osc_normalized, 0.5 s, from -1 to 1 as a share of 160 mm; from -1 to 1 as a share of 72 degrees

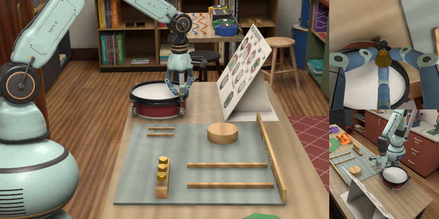R 242 -482 955, 0 -2 -100, -60 80 -1, 21, tips 0 -19 146, 15 9 145, -16 8 145. Base. Camera -1341 -509 1538, 92 5 -38, 4 -100 -3

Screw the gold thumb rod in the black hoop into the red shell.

[-0.001, 0.002, 0.001, 0.000, 0.009, 0.583, 0.61, 0.000, -0.057, 0.016, 0.058, 0.029, 0.019, -0.051, 0.032, 0.019, 0.000, 0.000, 0.000]
